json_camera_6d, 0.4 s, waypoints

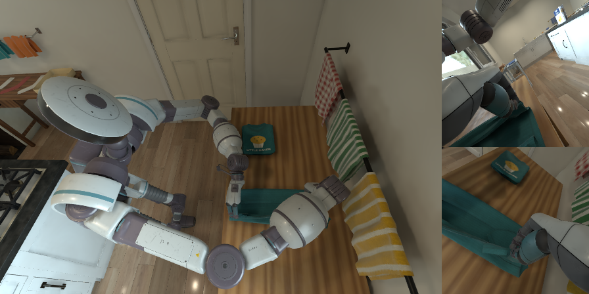R 400 269 964, 8 83 55, 11 -56 82, 0, tips 23 53 151, 31 68 155, 6 62 153. L 61 325 1050, 7 88 48, 14 -48 86, 0, tips 19 -59 149, 25 -70 154, 5 -66 153. Base. Camera 1886, -12 -58 -81
{"right": {"position": [0.400, 0.269, 0.964], "rotation": [-0.991, 0.001, 0.135, 0.112, -0.558, 0.822], "gripper": 0.000, "thumb": [0.023, 0.053, 0.151], "index": [0.031, 0.068, 0.155], "middle": [0.006, 0.062, 0.153]}, "left": {"position": [0.061, 0.325, 1.050], "rotation": [-0.988, -0.007, 0.152, 0.137, -0.483, 0.865], "gripper": 0.000, "thumb": [0.019, -0.059, 0.149], "index": [0.025, -0.070, 0.154], "middle": [0.005, -0.066, 0.153]}, "base": [0.000, 0.000, 0.000]}

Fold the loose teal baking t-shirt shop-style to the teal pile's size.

{"right": {"position": [0.405, 0.248, 1.000], "rotation": [-0.991, 0.001, 0.137, 0.120, -0.479, 0.870], "gripper": 0.000, "thumb": [0.026, 0.083, 0.137], "index": [0.029, 0.044, 0.144], "middle": [0.007, 0.054, 0.149]}, "left": {"position": [0.063, 0.317, 1.063], "rotation": [-0.988, -0.004, 0.153, 0.142, -0.403, 0.904], "gripper": 0.000, "thumb": [0.025, -0.081, 0.138], "index": [0.029, -0.047, 0.144], "middle": [0.006, -0.058, 0.149]}, "base": [0.000, 0.000, 0.000]}
